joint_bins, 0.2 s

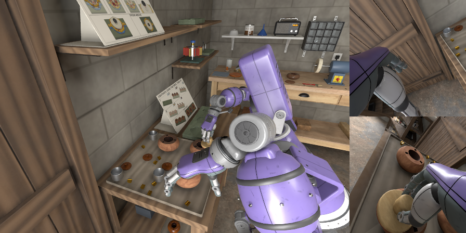R joints 84 92 -48 137 108 -58 -24, 352 -220 951, 1 0 -100, 42 91 0, 27, tips 16 24 124, 24 67 125, 5 64 125, -10 43 56. L joints 143 80 -52 114 97 -112 35, 368 350 1203, 0 0 -100, -100 0 0, 96, tips 15 12 123, 21 -106 124, 4 -106 125, -13 -107 122. Torso joints 359. Base. Camera 336 680 1592, 20 -85 -49, -98 -22 -2

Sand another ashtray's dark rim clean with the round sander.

127 114 132 96 133 113 108 32 128 128 128 128 128 128 128 128 128 128 128 128 128 128 128 128 128 128 128 255 128 128 128 128 128 128 128 128 128 128 128 128 128 128 128 128
